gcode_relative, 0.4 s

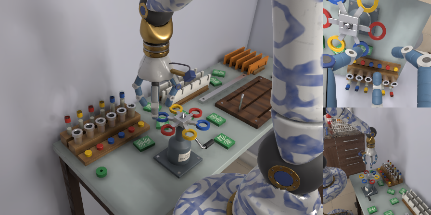R 415 -34 217, -3 -1 -100, 29 96 -2, 56, tips 0 -36 146, 31 18 146, -31 18 146. Base. Camera -12 408 653, 55 -60 -58, -71 -70 5

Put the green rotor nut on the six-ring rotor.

G91 G1 X35.6 Y64.9 Z-54.3 A0.0 B-0.9 C12.3 S55.7
